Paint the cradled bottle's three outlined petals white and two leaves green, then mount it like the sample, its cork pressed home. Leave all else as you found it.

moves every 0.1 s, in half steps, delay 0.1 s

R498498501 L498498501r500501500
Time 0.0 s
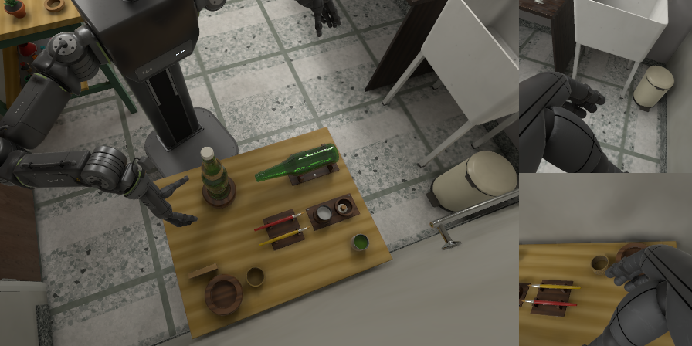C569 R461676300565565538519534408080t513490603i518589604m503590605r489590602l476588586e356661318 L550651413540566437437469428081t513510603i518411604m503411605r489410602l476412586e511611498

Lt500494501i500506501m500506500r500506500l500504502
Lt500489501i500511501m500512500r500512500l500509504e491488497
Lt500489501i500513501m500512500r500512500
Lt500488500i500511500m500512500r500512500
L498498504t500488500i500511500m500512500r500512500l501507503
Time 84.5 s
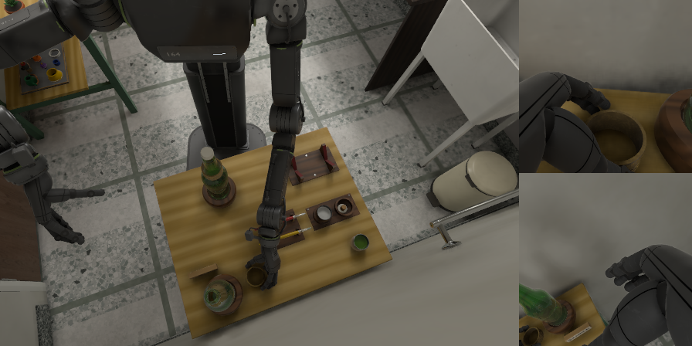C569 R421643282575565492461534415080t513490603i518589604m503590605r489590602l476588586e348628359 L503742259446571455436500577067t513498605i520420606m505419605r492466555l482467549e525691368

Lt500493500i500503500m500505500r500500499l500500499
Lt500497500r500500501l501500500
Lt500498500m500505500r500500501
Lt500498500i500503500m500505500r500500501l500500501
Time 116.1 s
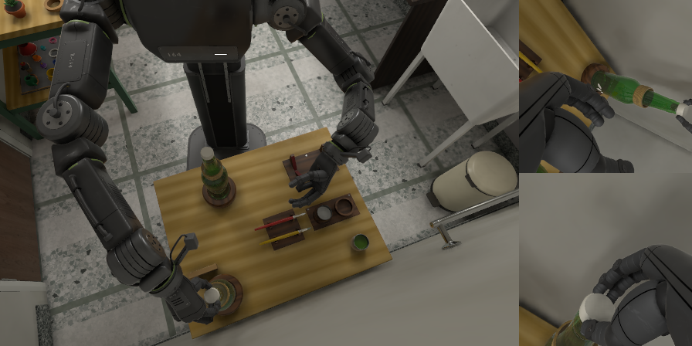C569 R478667246530594513541500409024t515522604i521558605m506558605r491536547l482535543e414629324 L524660299411490456486412546044t512489605i520433606m505432605r492466555l482467550e573677397

hold
hold
hold
Rt503526490i497486496m499487495
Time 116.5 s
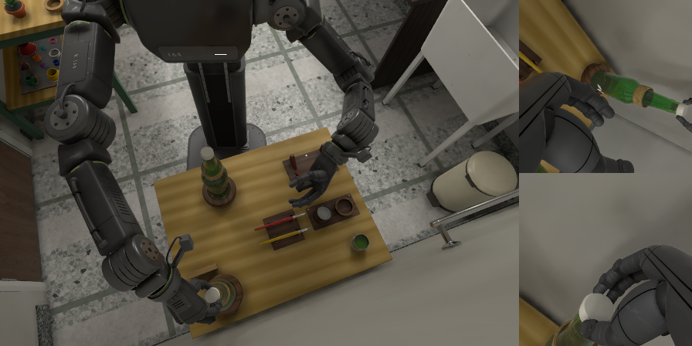C569 R478667246529594516547500412024t515522604i521558605m506558605r491536547l482535543e416629324 L524660299411490456486412546044t512489605i520433606m505432605r492466555l482467550e573677397

Rt501509498i499495499m500495499
R496496505t500499500i500501500m500501500
Rt500499500i501501500
Rt500499500i500502500m500502500
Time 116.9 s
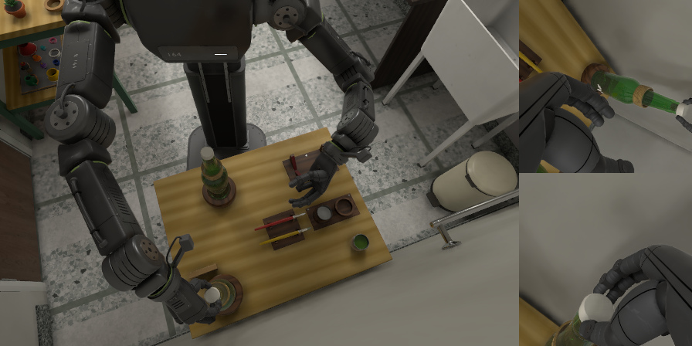C569 R478667246529594515547500412026t516520604i521559605m506559605r491536547l482535543e416629324 L524660299411490456486412546044t512489605i520433606m505432605r492466555l482467550e573677397

R498494504t500499500i500502500m500502500
R498480504t499494500i500505500m500506500r500499501l500500501
R496462505t499495500i500503500m500504500l500499502
R493440515494498499500t498491500i499508500m500508500r500497503l501499504e472468498
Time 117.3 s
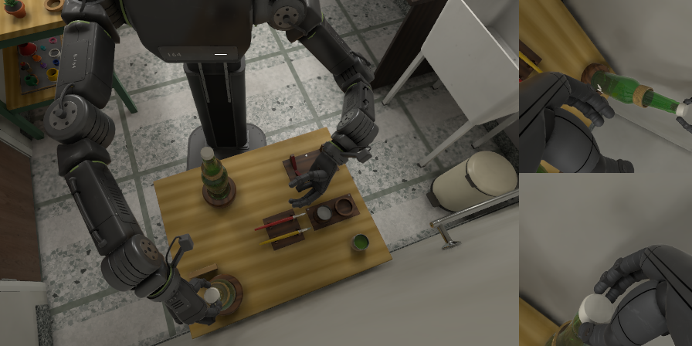C569 R478666246529594515547500412032t516518604i521563605m506562605r491536547l482535543e416628324 L524660299411490456486412546044t512489605i520433606m505432605r492466555l482467550e573677397

R485426527492498498500t498497500i499503500m500502500r500499505l500499503
R475420551483498497500t498494500i499507500m500507500r500500504
R465422575477498494500t499498500i500502500m500502500r500500503l501499503
R460426591473498492500t499493500i500507500m500508500 L497498502
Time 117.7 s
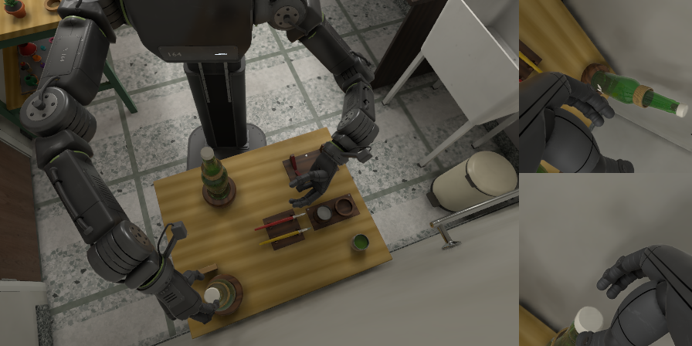C569 R477655249530595511548495412044t513511604i520569605m506568605r491534552l481534546e406623324 L524661299411490456486412546044t512489605i520433606m505432605r492466555l482467550e573677397

R462430592475498493500t499497500i500502500m500502500r500500502
R469444575479498495500t500493500i500506500m500506500r500500502l500500502
R479458554485498496500i500503500m500503500
R487478531
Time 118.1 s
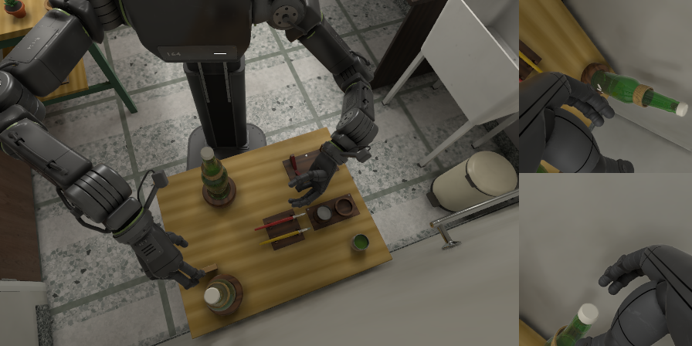C569 R471643263533594496548479415055t513506605i520574606m506574605r491534554l482533549e385618329 L523660299411490456486412546044t512489605i520433606m505432605r492466555l482467550e573677397

hold
hold
R499498503
hold
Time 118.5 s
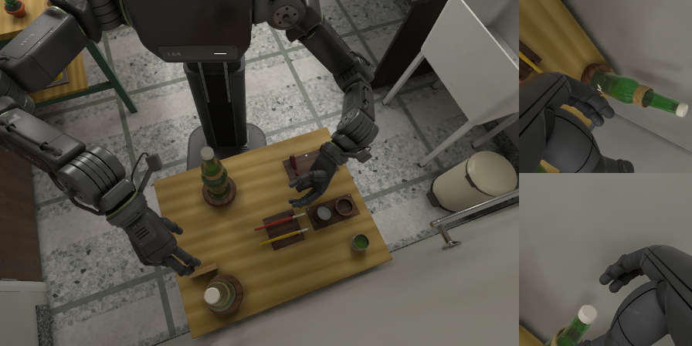C569 R469640267534594493548476416061t513502605i520576606m506577605r491534555l482533550e381618331 L524660299411490456486412546044t512489605i520433606m505432605r492466555l482467550e573677397

hold
hold
hold
hold
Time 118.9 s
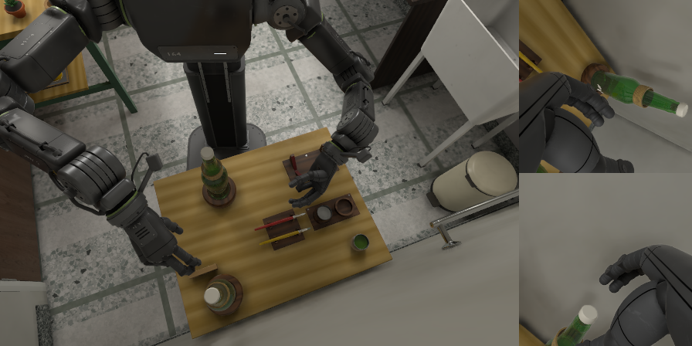C569 R469640267534594493548476416062t513502605i520576606m506577605r491534555l482533550e381617331 L524660299411490456486412546044t512489605i520433606m505432605r492466555l482467550e573677397

hold
hold
hold
hold
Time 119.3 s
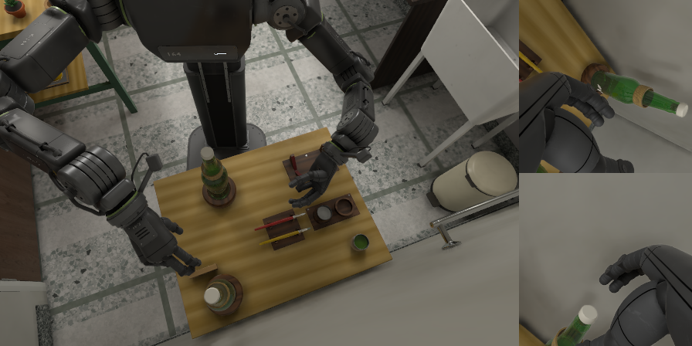C569 R469640267534594493548476416062t513502605i520576606m506577605r491534555l482533550e381618331 L524660299411490456486412546044t512489605i520433606m505432605r492466555l482467550e573677397

hold
hold
hold
hold
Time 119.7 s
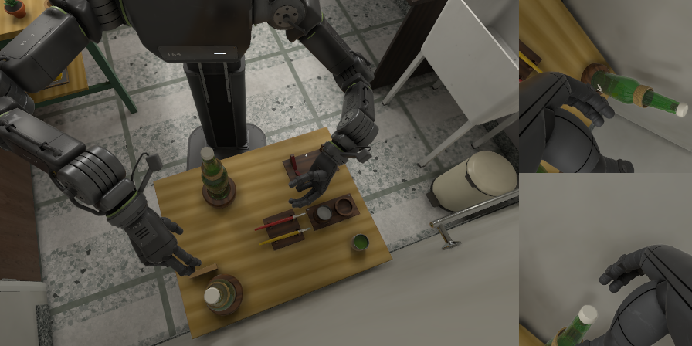C569 R469640267534594493548476416062t513502605i520576606m506577605r491534555l482533550e381618331 L524660299411490456486412546044t512489605i520433606m505432605r492466555l482467550e573677397

hold
hold
hold
hold
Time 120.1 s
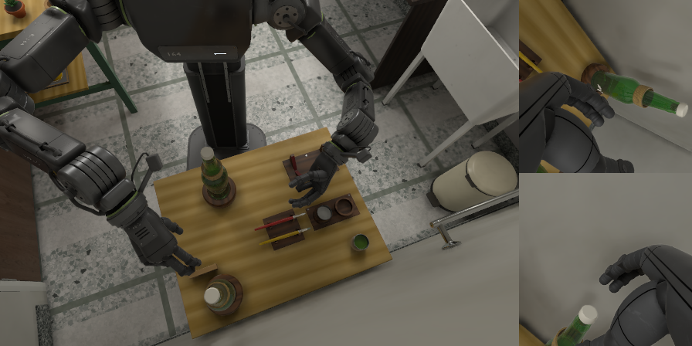C569 R469640267534594493548476416062t513502605i520576606m506577605r491534555l482533550e381618331 L524660299411490456486412546044t512489605i520433606m505432605r492466555l482467550e573677397

done
